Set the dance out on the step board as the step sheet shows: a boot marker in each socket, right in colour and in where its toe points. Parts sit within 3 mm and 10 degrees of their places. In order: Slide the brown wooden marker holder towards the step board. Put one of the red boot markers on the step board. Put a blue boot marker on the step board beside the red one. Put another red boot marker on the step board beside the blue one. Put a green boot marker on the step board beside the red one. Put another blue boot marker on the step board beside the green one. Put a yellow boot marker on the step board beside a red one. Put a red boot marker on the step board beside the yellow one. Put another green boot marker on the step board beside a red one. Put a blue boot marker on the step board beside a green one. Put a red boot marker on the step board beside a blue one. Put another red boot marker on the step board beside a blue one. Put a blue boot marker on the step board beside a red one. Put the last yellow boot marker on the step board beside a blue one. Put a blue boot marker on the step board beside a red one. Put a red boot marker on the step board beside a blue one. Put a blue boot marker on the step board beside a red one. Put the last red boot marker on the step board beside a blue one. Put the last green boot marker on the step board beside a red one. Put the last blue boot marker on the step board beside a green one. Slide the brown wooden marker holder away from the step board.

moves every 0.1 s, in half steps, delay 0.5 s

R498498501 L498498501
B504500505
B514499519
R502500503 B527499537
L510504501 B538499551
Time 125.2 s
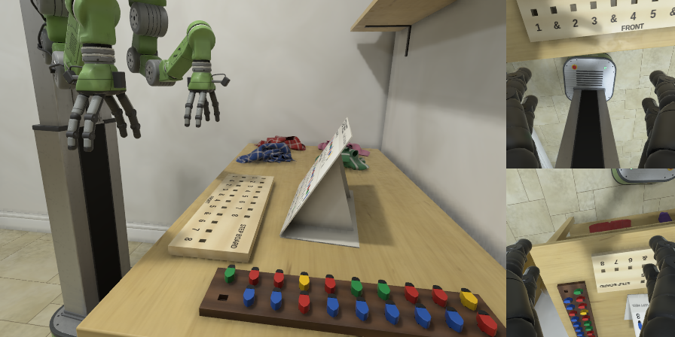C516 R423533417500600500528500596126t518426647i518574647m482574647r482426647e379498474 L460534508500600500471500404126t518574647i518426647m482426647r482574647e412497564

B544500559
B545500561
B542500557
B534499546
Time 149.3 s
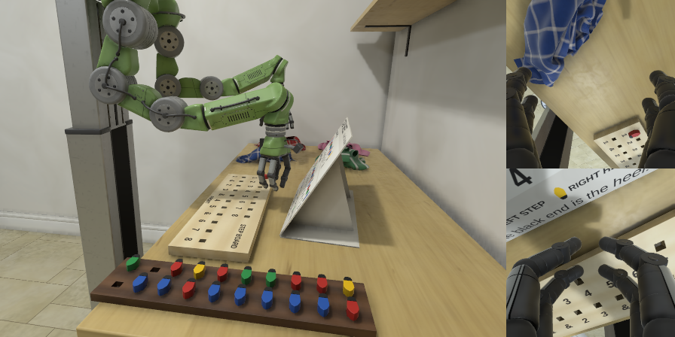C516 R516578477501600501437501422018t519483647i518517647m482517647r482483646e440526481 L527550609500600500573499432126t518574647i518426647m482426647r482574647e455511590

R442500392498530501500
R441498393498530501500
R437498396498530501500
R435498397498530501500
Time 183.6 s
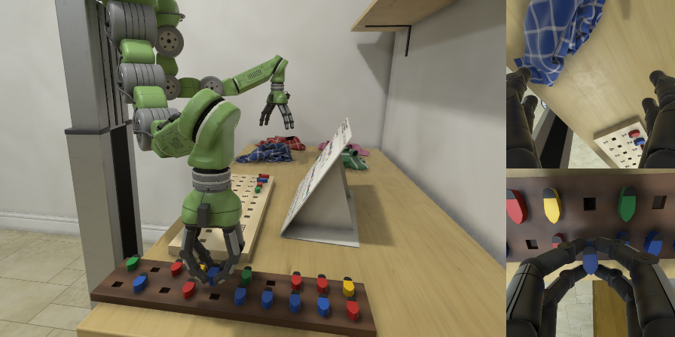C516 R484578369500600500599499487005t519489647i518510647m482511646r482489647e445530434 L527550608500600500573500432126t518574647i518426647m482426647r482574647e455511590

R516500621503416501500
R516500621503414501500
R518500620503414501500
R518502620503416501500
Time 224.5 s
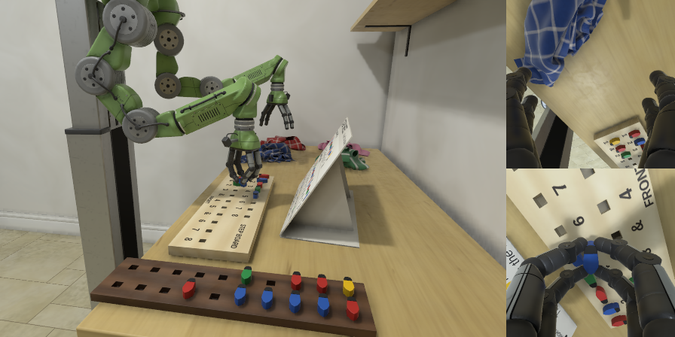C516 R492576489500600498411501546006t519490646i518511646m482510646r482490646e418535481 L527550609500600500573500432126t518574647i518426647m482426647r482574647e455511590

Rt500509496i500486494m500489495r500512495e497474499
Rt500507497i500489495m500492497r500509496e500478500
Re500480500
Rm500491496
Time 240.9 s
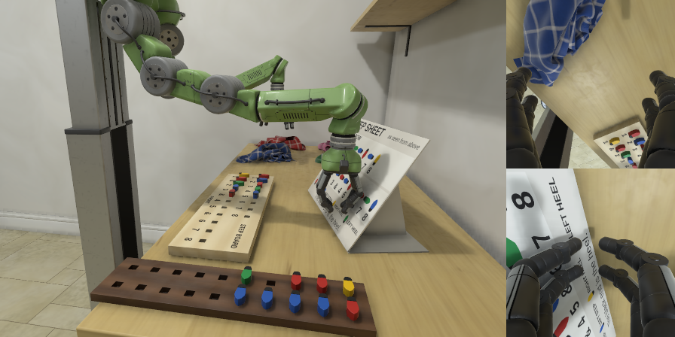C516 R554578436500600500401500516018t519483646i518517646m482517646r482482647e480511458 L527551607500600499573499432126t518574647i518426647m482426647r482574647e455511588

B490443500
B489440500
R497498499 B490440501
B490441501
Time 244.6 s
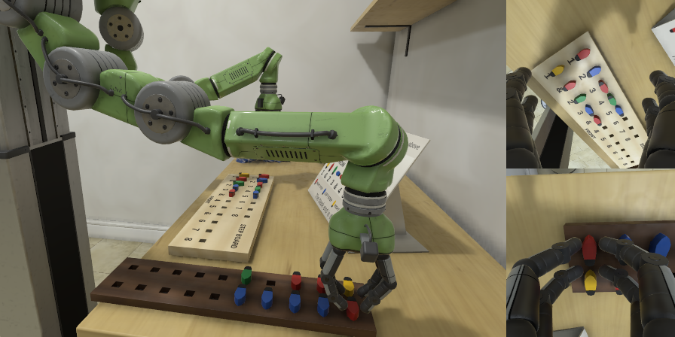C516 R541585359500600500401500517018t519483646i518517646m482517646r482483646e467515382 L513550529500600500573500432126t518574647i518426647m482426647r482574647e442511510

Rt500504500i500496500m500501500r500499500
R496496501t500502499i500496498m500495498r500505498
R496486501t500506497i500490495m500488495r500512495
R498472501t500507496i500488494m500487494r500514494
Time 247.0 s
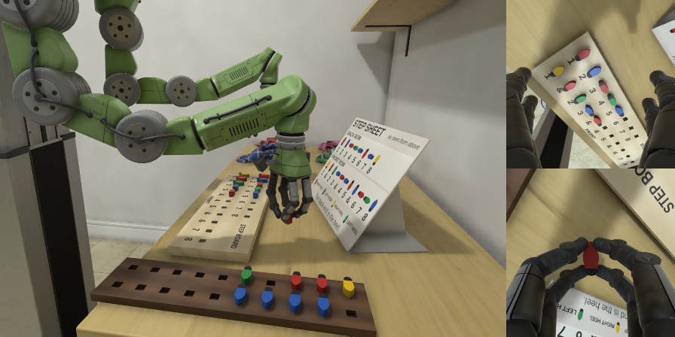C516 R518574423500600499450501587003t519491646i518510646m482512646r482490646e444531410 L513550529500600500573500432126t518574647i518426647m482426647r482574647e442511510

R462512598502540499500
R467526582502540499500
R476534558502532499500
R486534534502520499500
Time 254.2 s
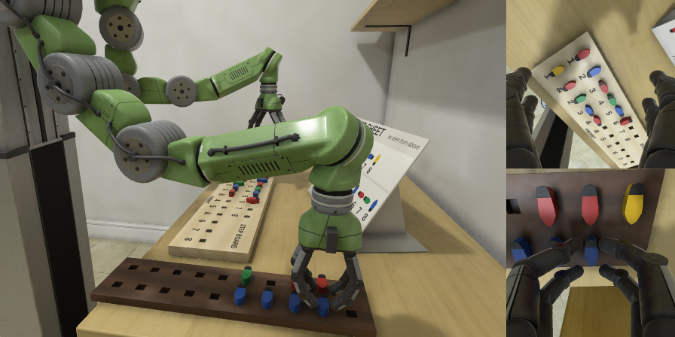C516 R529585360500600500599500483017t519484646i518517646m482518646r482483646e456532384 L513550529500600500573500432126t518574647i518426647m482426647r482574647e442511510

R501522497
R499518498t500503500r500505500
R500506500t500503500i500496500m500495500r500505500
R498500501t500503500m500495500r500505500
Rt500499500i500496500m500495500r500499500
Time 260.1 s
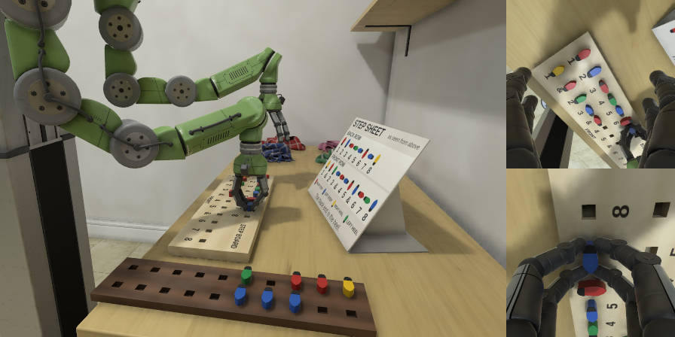C516 R499587460500600500401500516006t519489646i518511646m482510646r482490646e434536420 L513550529500600500573499432126t518574647i518426647m482426647r482574647e442511510

R497486497t500497500i500503500m500503500
R499472498502502499500t500499500r500498500
R505462488500516500500t500499500i500502500m500503500r500497500
R511454476500534500500
R522460455500560500500i500501500m500502500
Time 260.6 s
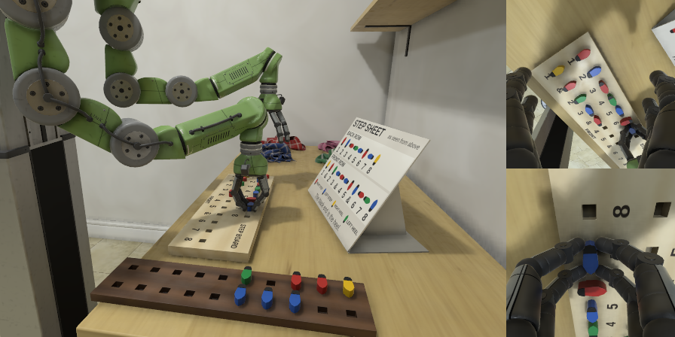C516 R499587460500600500401500516011t519486646i518513646m482513646r482487646e434535420 L513550529500600500573499432126t518574647i518426647m482426647r482574647e442511510

R532470435500582500500i500501500
R541478416500592500500t500499500
R547484403498594501500
R550490398498592501500
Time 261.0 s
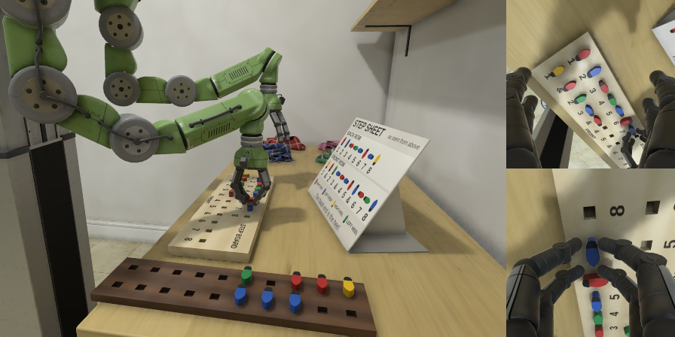C516 R500579457500600500404500529016t519484646i518516646m482516646r482484646e434532419 L513550530500600500573499432126t518574647i518426647m482426647r482574647e442511510

R550494398500592500500
R548496401500592500500
R548496401498592501500
R550498400497594499500
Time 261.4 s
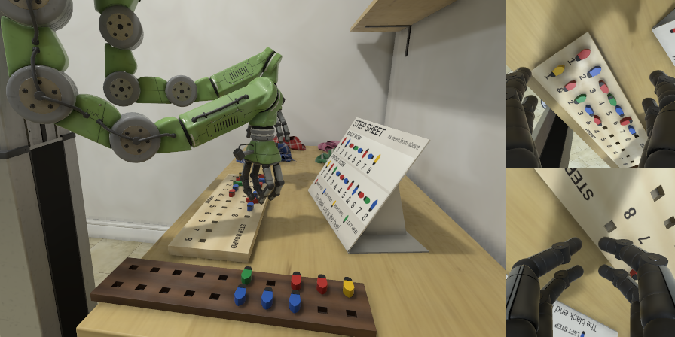C516 R507575443500600500436500577017t519483646i518517646m482517646r482483646e437532416 L513550529500600500573499432126t518574647i518426647m482426647r482574647e442511510

R550500400497594499500
R548500399499592498500
R548502401499592498500
R548506401497594499500
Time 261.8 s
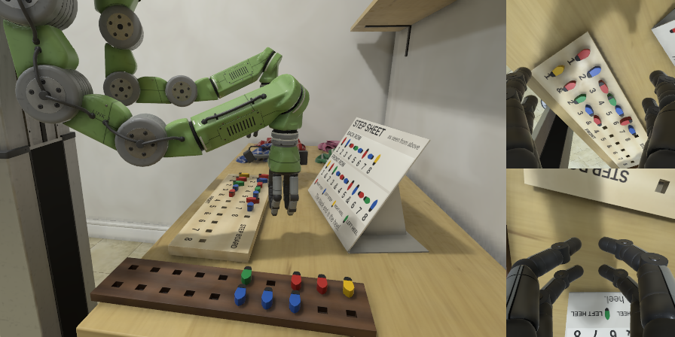C516 R520574418499600501510500599018t519483646i518517646m482517646r482483646e447532407 L513550529501600500573499432126t518574647i518426647m482426647r482574647e442511510

R546510401497594499500
R542524413499592498500
R536536428499588498500
R524542450499568496500
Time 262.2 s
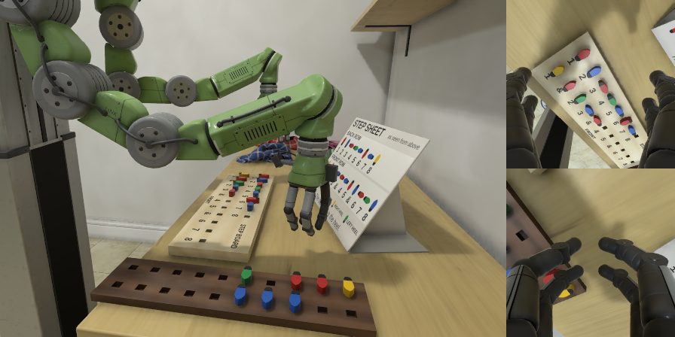C516 R531574396499600501573500568018t519483646i518517646m482517646r482483646e456529399 L513550529501600500573499432126t518574647i518426647m482426647r482574647e442511510

R514538470499546496500
R505522488499522498500
hold
hold
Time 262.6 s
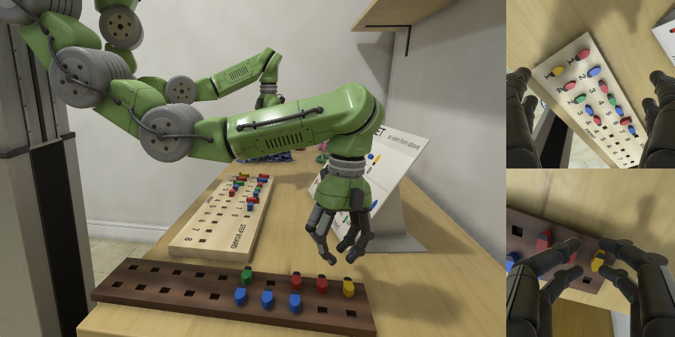C516 R541580376498600501600502504018t519483646i518517646m482517646r482483646e466523390 L513550529501600500573499432126t518574647i518426647m482426647r482574647e442511510

hold
R499498503499500498500
hold
R498506501t500504500i500496500m500496500r500505500
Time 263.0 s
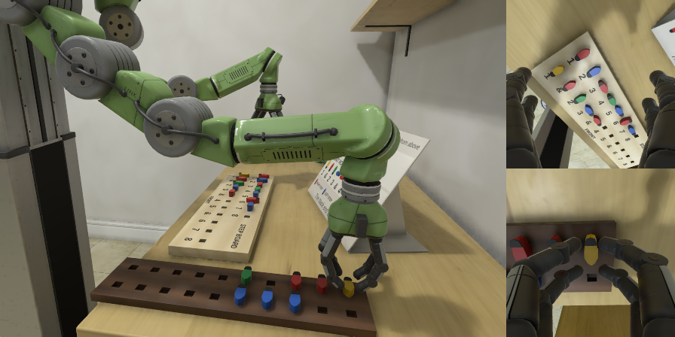C516 R543585372499600501598501483018t519483646i518517646m482517646r482483646e468522388 L513550529500600500573499432126t518574647i518426647m482426647r482574647e442511510

R498520501
R498522501i500496500m500496500
R498512501t499504500i500496500m500495500r500505500
R498502501i500496500r500505500
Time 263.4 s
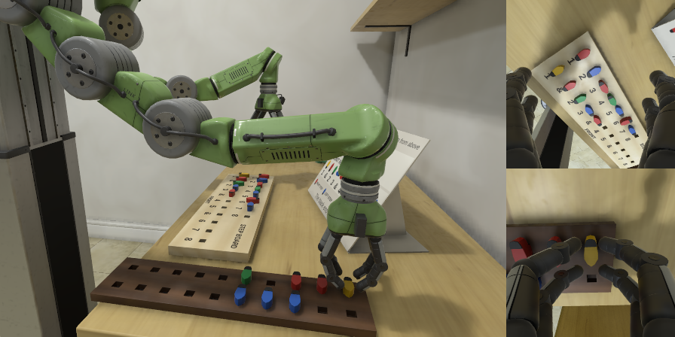C516 R543585372500600500599500483018t519483646i518517646m482517646r482483646e467522388 L513550529500600500573500432126t518574647i518426647m482426647r482574647e442511510

Rt500499500i500498500m500498500r500502500
Rt500503498i500494497m500494497r500506497
Rt500508496i500488494m500488494r500512494
R498492501t500510496i500487494m500486493r500513493
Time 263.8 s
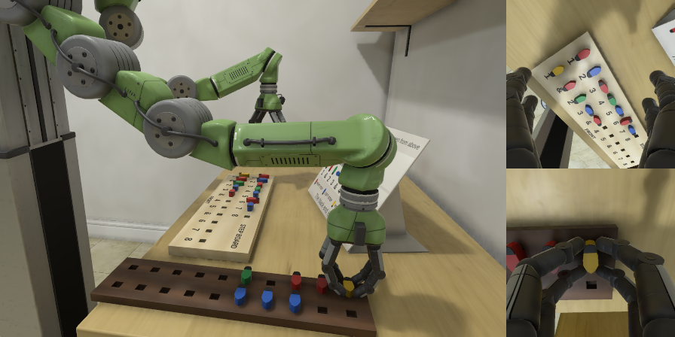C516 R543589372500600500599500483009t519487646i518513646m482513647r482488647e467522388 L513550529500600500573500432126t518574647i518426647m482426647r482574647e442511510

R498478501t500507498i500491497m500490496r500510496
R497462499r500510496
R496450499i500490496
R494448506500494500500t500507497i500489495m500489495r500512495
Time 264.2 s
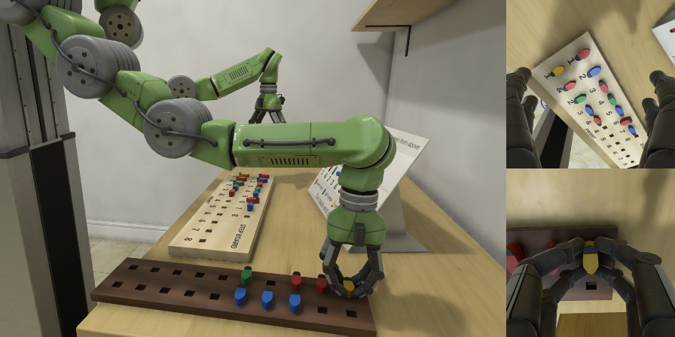C516 R543589372500600500599500483007t518488646i518511646m482511646r482490646e467522388 L513550529500600500573499432126t518574647i518426647m482426647r482574647e442511510

R488458516500486500500t500508496i500487494m500487494r500513494
R477470533499474503500t500510496i500486494m500486494r500515494
R464480553499460503500
R454488573500450500500i500485493m500486494r500515493
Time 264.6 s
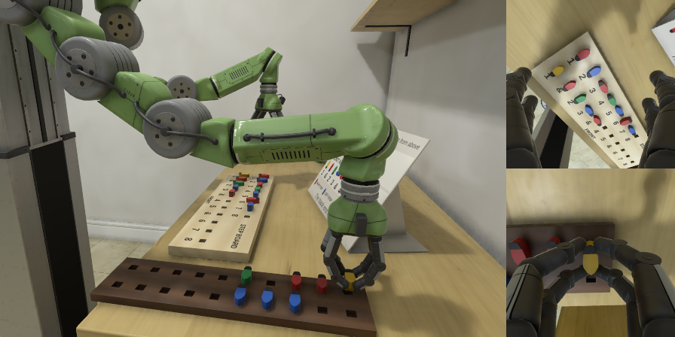C516 R543582372501600500599500483006t519488646i518511646m482511646r482490646e467522388 L513550529500600500573500432126t518574647i518426647m482426647r482574647e442511510

R442494590501448502500
R436498596501448502500
R435500600501446502500
R437502600501446502500
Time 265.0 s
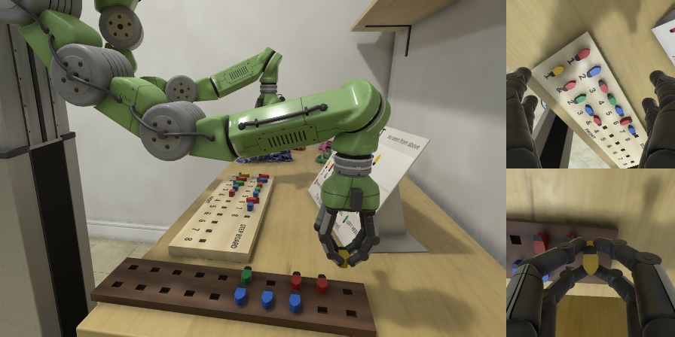C516 R539575379500600500600500503006t519489646i518511646m482510646r482490646e463526392 L513550529500600500573500432126t518574647i518426647m482426647r482574647e442511510

R438502597501446502500
R436500598501446502500
R435500600501446502500
R435502600501446502500
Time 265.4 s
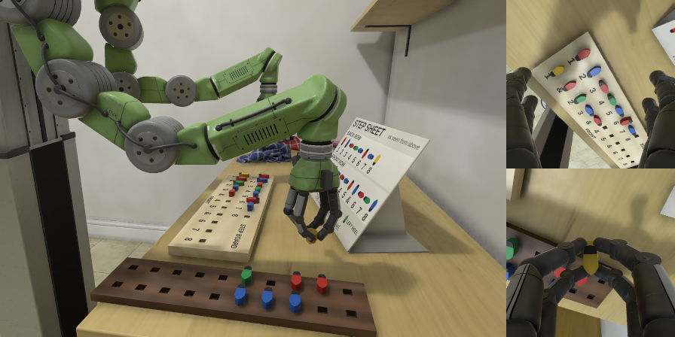C516 R526574400501600500591499542006t519489646i518511646m482511646r482490646e451533401 L513550529500600500573500432126t518574647i518426647m482426647r482574647e442511510

R435500600501446502500
R440506590501448502500
R449520579501448502500
R460532561501454502500
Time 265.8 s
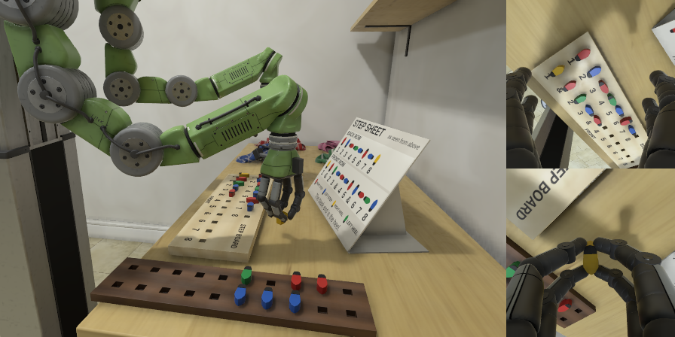C516 R513574422501600500567499574006t519489646i518511646m482511646r482490646e440537408 L513550529500600500573500432126t518574647i518426647m482426647r482574647e442511510

R472538538501466502500
R485530519503480501500
R494512508
R496502501
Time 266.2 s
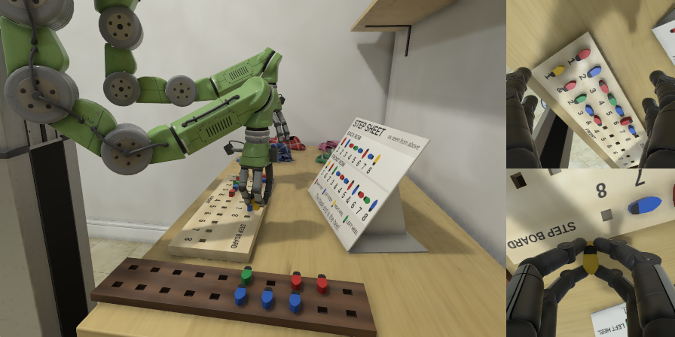C516 R502575440501600499537500593006t519489646i518511646m482511646r482490646e434538412 L513550529500600500573499432126t518574647i518426647m482426647r482574647e442511510

hold
hold
R499498496500502500500
R500502494500506500500
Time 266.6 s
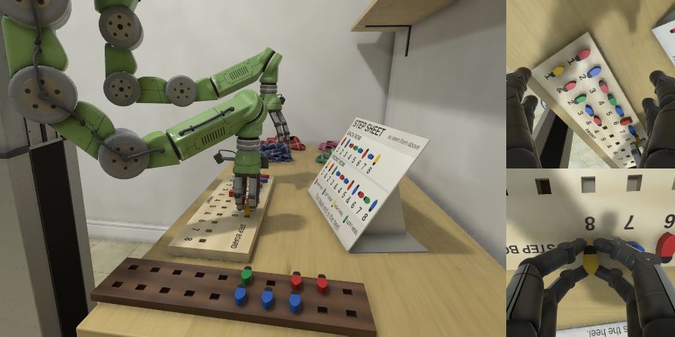C516 R497583448500600500516500599006t519489646i518511646m482511646r482490646e430541415 L513550529500600500573499432126t518574647i518426647m482426647r482574647e442511510

R501506496
R499508498
R497508499
R497510499
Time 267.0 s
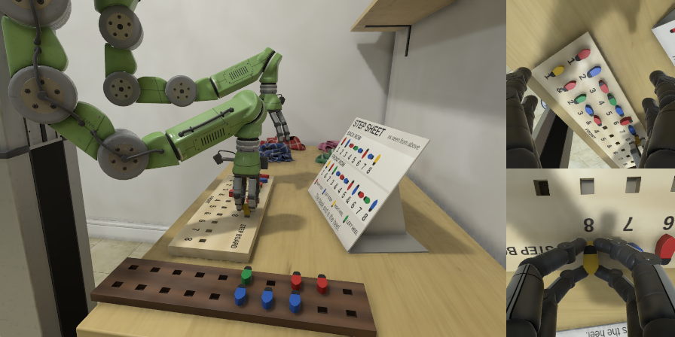C516 R497583448500600500517500599006t519489646i518511646m482511646r482490646e430541414 L513550529500600500573499432126t518574647i518426647m482426647r482574647e442511510

R497510499
R497510499
R497510499
R497508499
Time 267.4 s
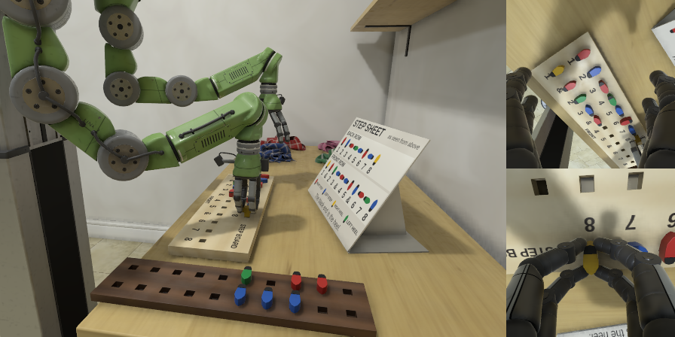C516 R497585447499600500519500598006t519489646i518511646m482511646r482490646e430542414 L513550529500600500573499432126t518574647i518426647m482426647r482574647e442511510

hold
hold
R499500498t500506498i500492497m500492497r500508497
R499498498t500501500i500499500m500499500r500501500
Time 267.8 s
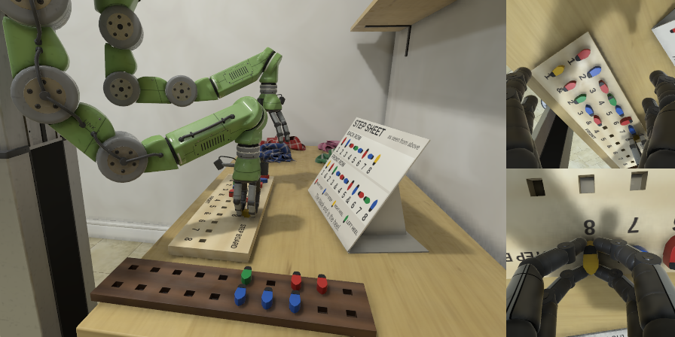C516 R497587447500600500519500598006t519489646i518511646m482511646r482490646e430542414 L513550529500600500573499432126t518574647i518426647m482426647r482574647e442511510

Rt500499500i500501500m500501500r500499500
Rt500498500i500501500m500501500r500499500
Rt500498499i500501499m500502499r500498499
R497496499t500497500i500502500m500502500r500498500
R497486499i500503500m500503500r500497500
R499476496499502498500r500496500
R502468487499510498500t500499500i500502500m500502500
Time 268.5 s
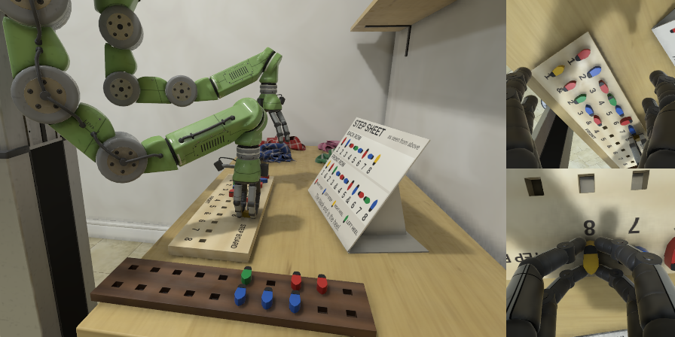C516 R497587447500600500519500598009t519488646i518513646m482512646r482489646e430542414 L513550529500600500573499432126t518574647i518426647m482426647r482574647e442511510

R504466473500520500500t500499500i500502500m500502500
R510472451500534500500t500499500
R517482428500546500500
R523490407500550500500
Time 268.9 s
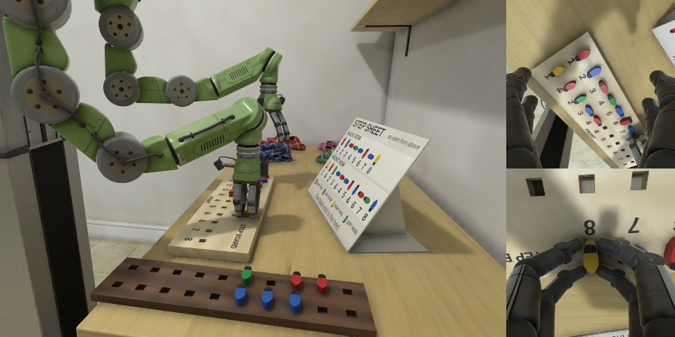C516 R497586447500600500519500598013t519485646i518514646m482514646r482487646e430542414 L513550529500600500573499432126t518574647i518426647m482426647r482574647e442511510

R525496393500552500500e509494470
R526500389500552500500e511494469
R526500389498550501500e518498471
R526500389498550501500t500499500e523498472
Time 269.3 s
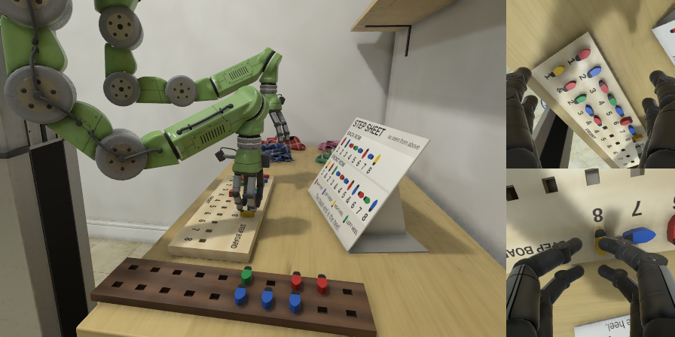C516 R499579439501600500538500592017t519484646i518517646m482517646r482484646e430541411 L513550530500600500573499432126t518574647i518426647m482426647r482574647e442511510

R526498389498552501500e524494469
R526498389498552501500
R528500388497552499500
R526498391497550499500
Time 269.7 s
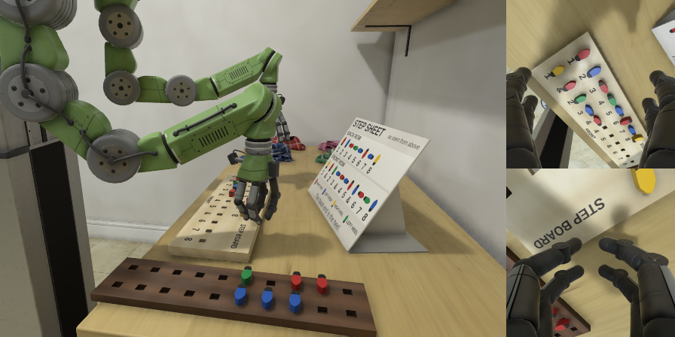C516 R505579416500600501571499571017t519483646i518517646m482517646r482484646e432540404 L513550529500600500573499432126t518574647i518426647m482426647r482574647e442511510

R525500393499550498500
R524512402499552498500
R518524419497550499500
R512526446497538499500
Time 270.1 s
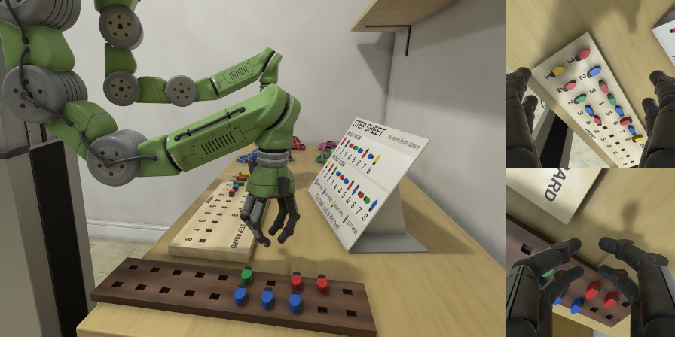C516 R511579391499600501593500537018t519483646i518517646m482517646r482484646e438539397 L513550529501600500573499432126t518574647i518426647m482426647r482574647e442511510

R507524468497524499500
R502514487499512498500
hold
R498498501
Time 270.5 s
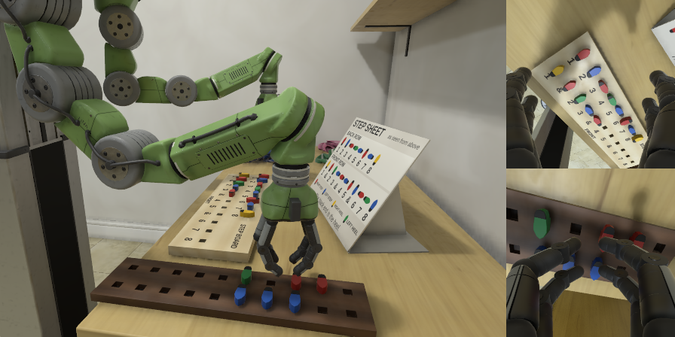C516 R516581369500600501600500499018t519483646i518517646m482517646r482484646e445537388 L513550529501600500573499432126t518574647i518426647m482426647r482574647e442511510

hold
hold
hold
R499498503
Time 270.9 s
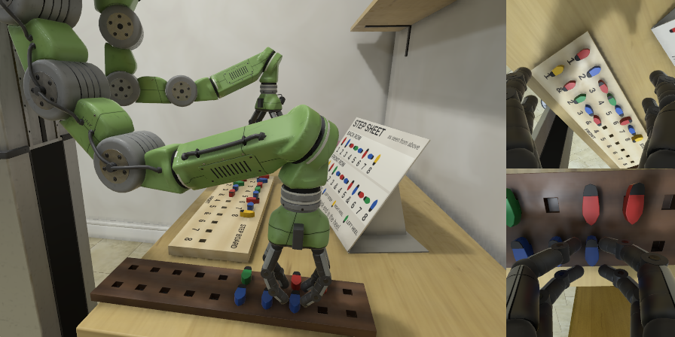C516 R518585362500600501598500483018t519483646i518517646m482517646r482484646e446537387 L513550529500600500573499432126t518574647i518426647m482426647r482574647e442511510

R497498503
R497498503
hold
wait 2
R499512498t500504500i500496500m500496500r500503500
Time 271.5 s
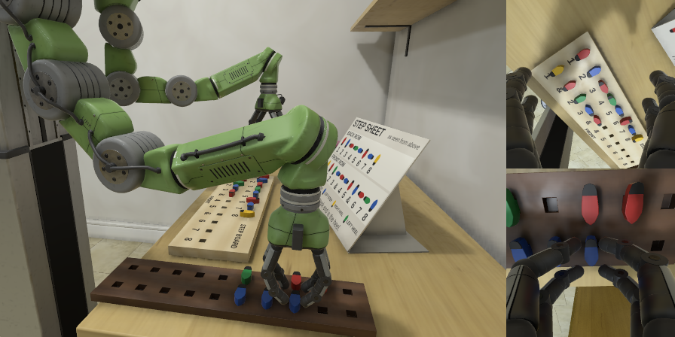C516 R518585362500600500599500483018t519483646i518517646m482517646r482484646e446538387 L513550529500600500573500432126t518574647i518426647m482426647r482574647e442511510

R501524496
R501518497t500504500i500496500r500503500
R500506500t500504500i500496500m500496500r500504500
Rt500504500i500496500m500496500
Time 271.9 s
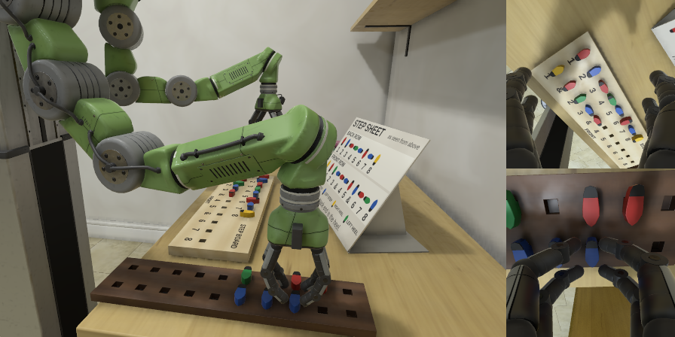C516 R518585363500600500599500483018t519483646i518517646m482517646r482484646e446538387 L513550529500600500573500432126t518574647i518426647m482426647r482574647e442511510

Rt500499500i500501500m500496500r500504500
Rt500501499i500497499m500498499r500501499
R497498499t500506498i500491496m500493497r500507497
R497486499t500509497i500487495m500489495r500511495
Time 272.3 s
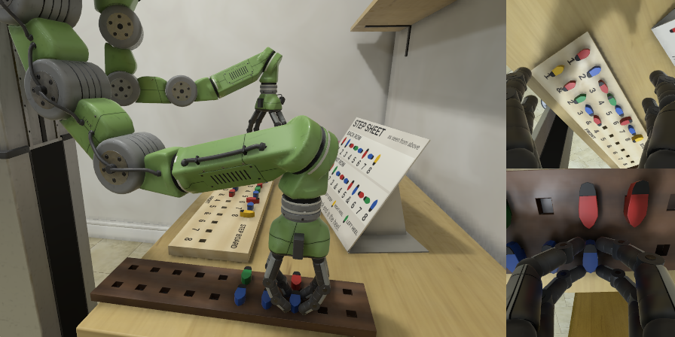C516 R518589362500600500599500483010t519487646i518513646m482513646r482487646e446538387 L513550529500600500573500432126t518574647i518426647m482426647r482574647e442511510

R498470501i500489496
R498456501i500489496
R499448503498498501500
R495452512498486501500t499508496i500487494m500489495r500511495
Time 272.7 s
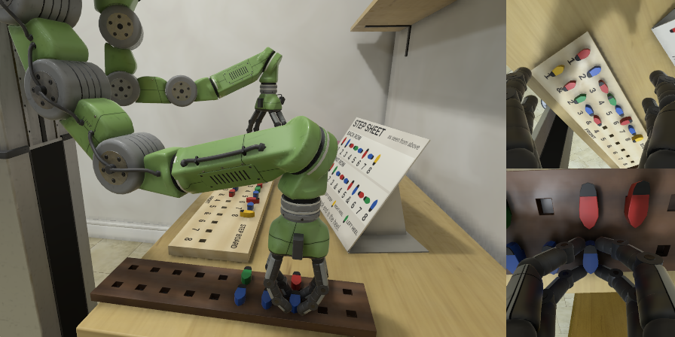C516 R518589362500600500599500483008t519488646i518512646m482511646r482488646e446538387 L513550529500600500573499432126t518574647i518426647m482426647r482574647e442511510

R490464528501470502500t499509496i500486494m500487495r500513495
R482476550501446502500t500510496i500484493m500486494r500514494
R475484573500426500500
R466492597500418500500t500510495
